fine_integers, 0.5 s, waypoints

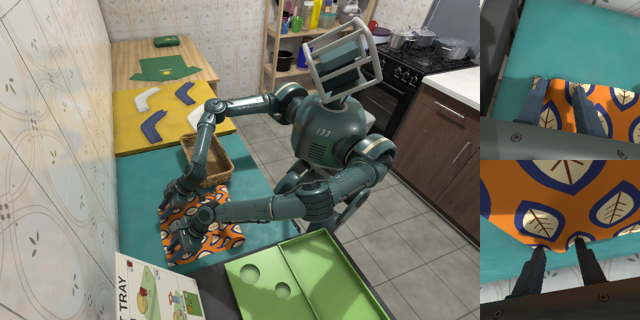R 673 -110 17, 64 -14 -76, 21 98 0, 38. L 700 66 17, 64 -12 -76, -19 -98 0, 33. Base. Camera 741 532 810, -39 -63 -67, -86 51 2
67277,-10974,1683,2562,24165,-973,3756,70037,6620,1685,28745,-2759,10630,3336,0,0,0

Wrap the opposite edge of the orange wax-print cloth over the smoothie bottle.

67336,-10402,1093,2510,24291,-1019,1694,69893,6025,1290,28786,-2753,10501,1274,1,-5,-3
